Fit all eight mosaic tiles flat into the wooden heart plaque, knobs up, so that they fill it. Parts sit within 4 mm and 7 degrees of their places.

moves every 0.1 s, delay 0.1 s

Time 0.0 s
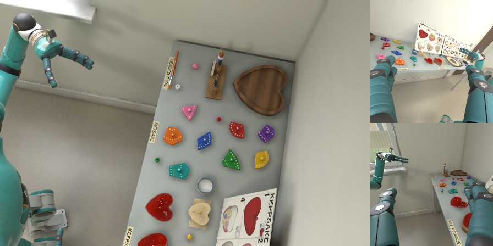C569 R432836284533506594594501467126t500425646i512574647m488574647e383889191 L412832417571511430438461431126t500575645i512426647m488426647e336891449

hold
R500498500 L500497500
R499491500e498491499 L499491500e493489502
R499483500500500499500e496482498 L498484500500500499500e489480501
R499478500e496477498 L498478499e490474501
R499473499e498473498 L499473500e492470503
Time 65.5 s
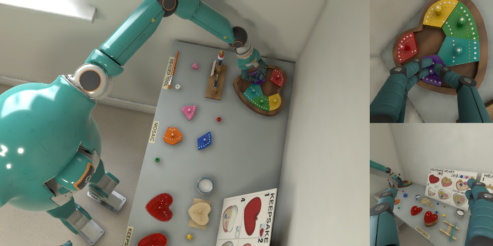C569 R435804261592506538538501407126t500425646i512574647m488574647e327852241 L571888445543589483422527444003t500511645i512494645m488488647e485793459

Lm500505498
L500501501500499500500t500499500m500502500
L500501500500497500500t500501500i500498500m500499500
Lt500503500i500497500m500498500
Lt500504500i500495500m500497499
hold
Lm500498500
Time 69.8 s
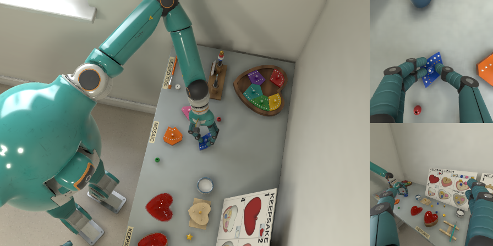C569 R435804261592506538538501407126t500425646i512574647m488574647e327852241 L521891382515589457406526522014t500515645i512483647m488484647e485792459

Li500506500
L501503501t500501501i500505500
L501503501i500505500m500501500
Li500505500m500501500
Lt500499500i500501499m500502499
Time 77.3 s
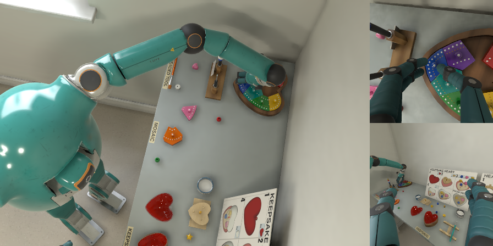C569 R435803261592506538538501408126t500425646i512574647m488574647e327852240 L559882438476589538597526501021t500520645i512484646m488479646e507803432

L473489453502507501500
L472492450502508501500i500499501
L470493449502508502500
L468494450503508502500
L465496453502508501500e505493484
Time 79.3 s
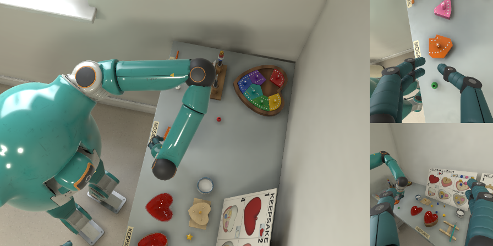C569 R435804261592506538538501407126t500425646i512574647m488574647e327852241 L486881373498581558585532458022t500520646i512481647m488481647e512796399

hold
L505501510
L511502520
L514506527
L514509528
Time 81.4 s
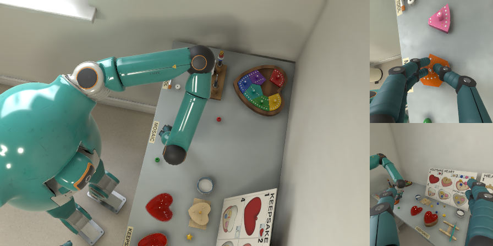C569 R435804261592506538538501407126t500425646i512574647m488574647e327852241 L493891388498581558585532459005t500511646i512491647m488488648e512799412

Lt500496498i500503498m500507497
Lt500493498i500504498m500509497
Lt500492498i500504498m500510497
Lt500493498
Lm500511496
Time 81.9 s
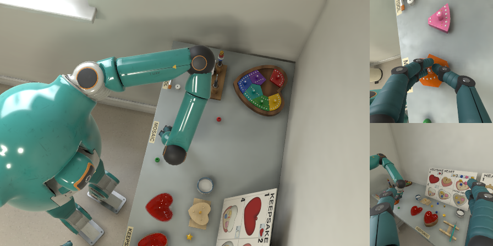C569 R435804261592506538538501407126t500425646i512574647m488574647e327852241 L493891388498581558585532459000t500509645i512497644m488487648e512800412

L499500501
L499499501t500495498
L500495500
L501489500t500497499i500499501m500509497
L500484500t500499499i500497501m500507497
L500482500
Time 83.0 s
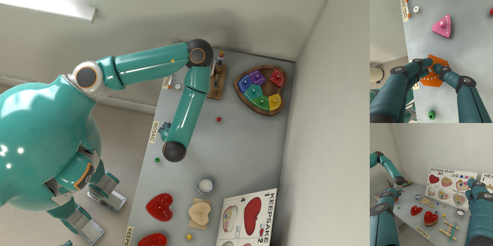C569 R435804261592506538538501407126t500425646i512574647m488574647e327852241 L493884388498581558585532458003t500511645i512494645m488488647e511796415

L504487502500503500500
L511477505500507500500
L526480513500516500500
L541488521500526500500e489490531
L549495526500531500500t500496498e486493537
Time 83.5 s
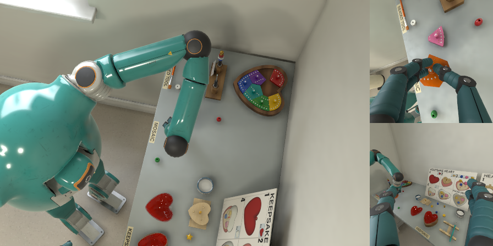C569 R435804261592506538538501407126t500425646i512574647m488574647e327852241 L499877391505582558579532448003t500511645i512494645m488488647e508791421

L552498527500533499500t500495498i500501500m500506498e482495543
L552500528500533499500t500494498m500507498
L552500528500533499500t500494498i500502499m500508497
L553501528500534499500t500493498i500503499
L553500528500534499500t500493497m500510496
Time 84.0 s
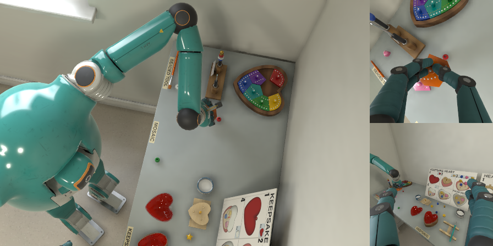C569 R435804261592506538538501407126t500425646i512574647m488574647e327852241 L528875405537582544535532412002t500510645i512495645m488488648e497790444

L553499528499533498500i500502499
L554499529499534497500t500493497i500502499
L554499529499534495500
L552498529499533494500
L544499525499529495500
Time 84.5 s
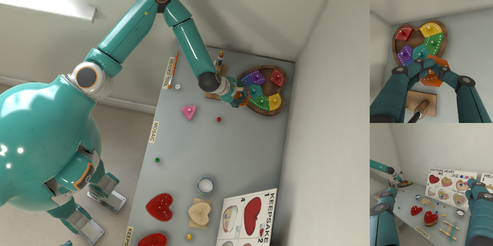C569 R435804261592506538538501407126t500425646i512574647m488574647e327852241 L557875421558580513477532408000t500510645i512498644m488488648e480791462

L536500519499523496500
L531500516499519496500
L525501513500515497500
L517503509500510498500
L513504507500508498500t500496499i500498501m500509497
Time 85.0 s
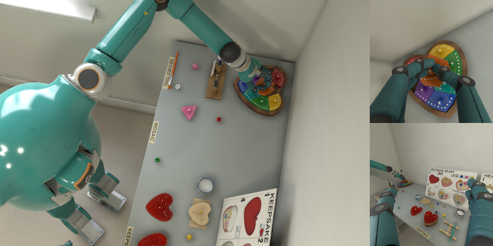C569 R435804261592506538538501407126t500425646i512574647m488574647e327852241 L576876431563577487443534425000t500510645i512498644m488488648e480791462

L512505506501508498500t500498499i500497501m500507497
L512505507501507499500
L510507505501505499500i500498501
L505514503m500506498
L501515501
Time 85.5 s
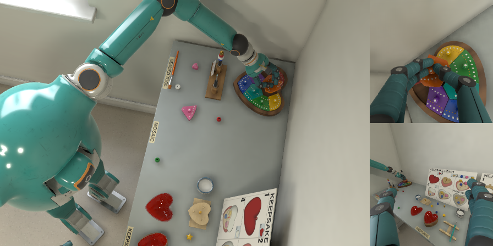C569 R435804261592506538538501407126t500425646i512574647m488574647e327852241 L583878434563575479435536433002t500511645i512496645m488488647e485793459

L500507501
L500501500
hold
hold
L499505499499501500500
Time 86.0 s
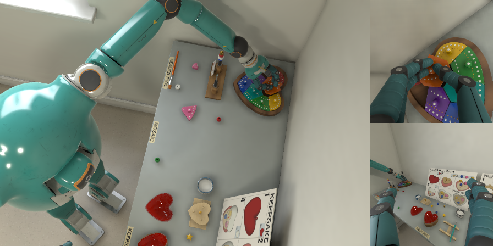C569 R435804261592506538538501407126t500425646i512574647m488574647e327852241 L583882435563575479435536433003t500511645i512495645m488488647e487794457

L498509499
L498509500
L499507500
L498505501
L498503501
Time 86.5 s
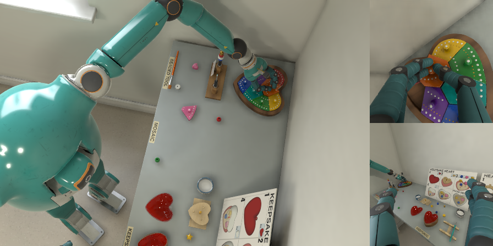C569 R435804261592506538538501407126t500425646i512574647m488574647e327852241 L582886434562575478434535434002t500511645i512495645m488488647e488795457

L499504500500500503500
L501505499501500505500
L502505499503500506500
L502504499503500506500
L502502499502500504500
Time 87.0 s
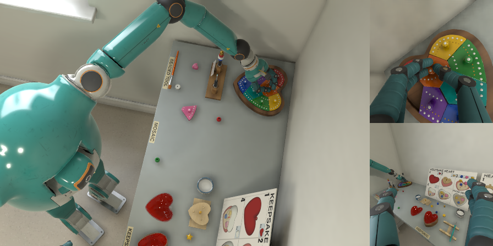C569 R435804261592506538538501407126t500425646i512574647m488574647e327852241 L582889434557580480432532435002t500511645i512495645m488488647e490796455

Lt500496499i500501500m500507498
Lt500495498m500508497
Lt500494498i500502499
L500500500t500493498i500502499m500509497
hold
hold
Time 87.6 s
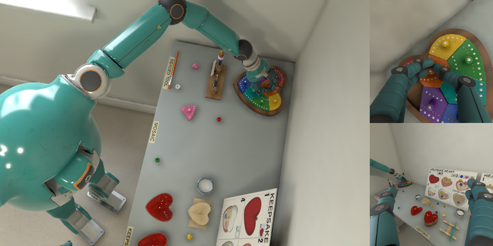C569 R435804261592506538538501407126t500425646i512574647m488574647e327852241 L582889434555582481431531435001t500510645i512496645m488488647e491796454

hold
L501501500500498500500t500495498m500508497
L501502500499497500500t500498499m500504499
Lt500501500i500499500m500499500
Lt500502500i500498500m500498500
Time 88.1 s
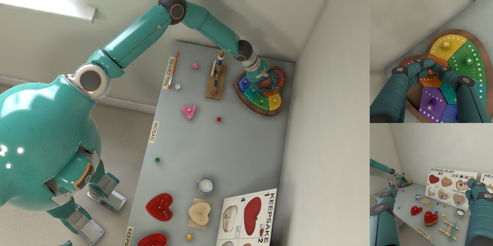C569 R434804261592506538538501407126t500425646i512574647m488574647e327852241 L582889434555581482432531433000t500510645i512497645m488488648e491796454

Lt500503500i500496500m500497500
Lt500505500i500495500m500496499
hold
L499501500t500505501m500499500
L496491496501502500500t500511501i500490501m500496500
L492479491502505500500t500512502i500490502m500497500
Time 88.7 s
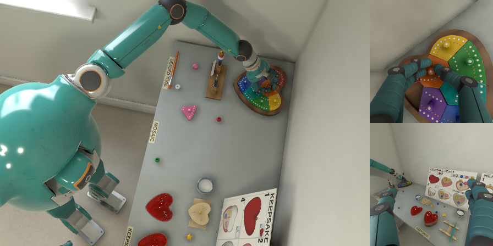C569 R435804261592506538538501407126t500425646i512574647m488574647e327852241 L583889434555581482433531433008t500513644i512492644m488483647e491796454

L482476478502507501500t500507501i500491502
L470483465501509502500t500501500i500495501
L465488457501511502500t500498500
L462491454501512502500m500500499
L459492455501512502500
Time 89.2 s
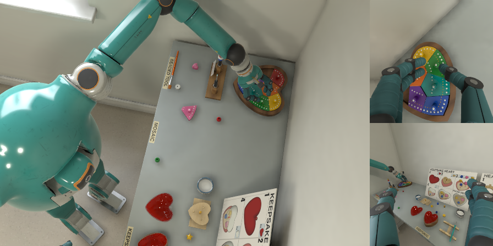C569 R435804261592506538538501408126t500425646i512574647m488574647e327852241 L571879420551583477423531444024t500522646i512482646m488480647e483792460

L456494459502513502500t500499500
L451497472502514503500
L445499488502515503500e475501517
L443502506502515502500e463502523
L445505522502514502500e455501524
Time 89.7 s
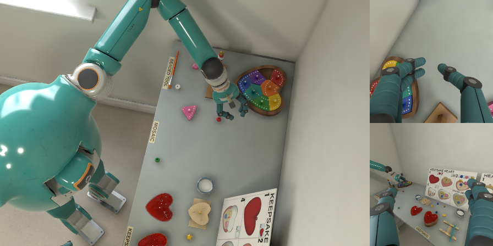C569 R435804261592506538538501408126t500425646i512574647m488574647e327852241 L545876402541586468411530466023t500521646i512481646m488480646e474790466

L449507532502512503500e450500522
L453507535501511502500e449499518
L457507534501511502500e455493511
L464505529502509502500e466485503
L472505523502507501500e474488500
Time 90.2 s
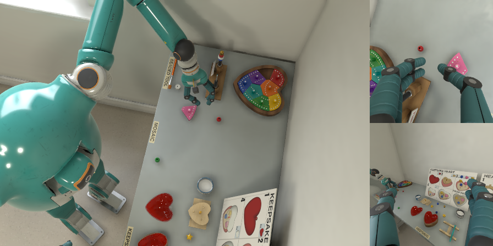C569 R435803261592506538538501408126t500425646i512574647m488574647e327852241 L517879417530588463405528489023t500520646i512481646m488480646e447789476

L478504518501506501500e478493500
L487502511e487497500
hold
hold
hold
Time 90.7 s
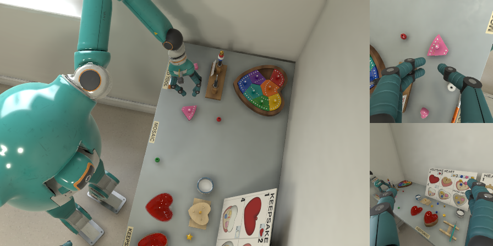C569 R435804261592506538538501407126t500425646i512574647m488574647e327852241 L506881425526589462404526497023t500520646i512481646m488480646e438786476

L500500500
L500500499
L501503489
L501507475
L501512470501500500500
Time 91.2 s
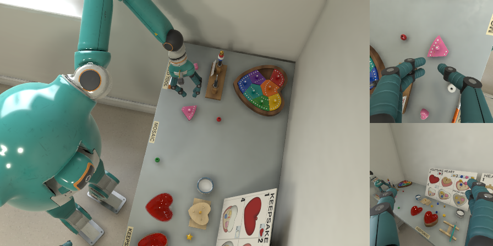C569 R434804261592506538538501407126t500425646i512574647m488574647e327852241 L507881423525589462404526497023t500520646i512481646m488480646e440785476

L501517472
L500519482e528505495
L499517493
L500510499
L500504500
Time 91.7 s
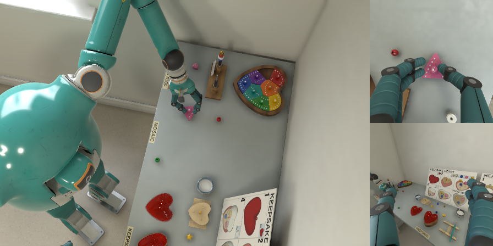C569 R435804261592506538538501407126t500425646i512574647m488574647e327852241 L507890411525589462404526497023t500520646i512481646m488480646e456785472

hold
hold
L500502501t500497500i500502500m500501500
L501503501t500495500i500504500m500504500
L501503501i500504500
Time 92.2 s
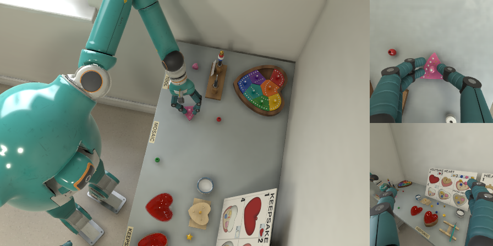C569 R435804261592506538538501407126t500425646i512574647m488574647e327852241 L507891411525589462404526497019t500518645i512482646m488481646e457785472

L501503500t500496500i500504500m500504500
Lt500496500i500504500m500504500
Lt500497501i500504500m500499500
L500502501t500497501i500504500
Lt500497501i500505500
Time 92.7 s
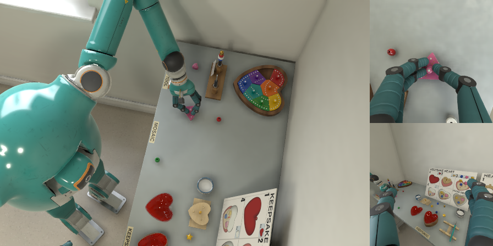C569 R435804261592506538538501407126t500425646i512574647m488574647e327852241 L507892411525589462404526497007t500510645i512488646m488483647e458785472

Lt500497501
Lt500502501i500505500
Li500505500
Lt500499499i500501499m500502499
L501500500t500495498i500502498m500505499
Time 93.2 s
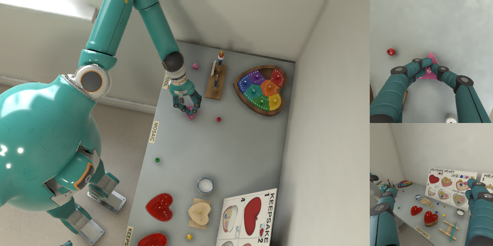C569 R435804261592506538538501407126t500425646i512574647m488574647e327852241 L507892411526589462404526497002t500507645i512494647m488482646e458785472

L500498500t500492497i500503498m500507498
L500494500t500494498i500502499m500506499
L500489501t500498499i500499500m500504499
L500484501t500499500m500503499
L500482500
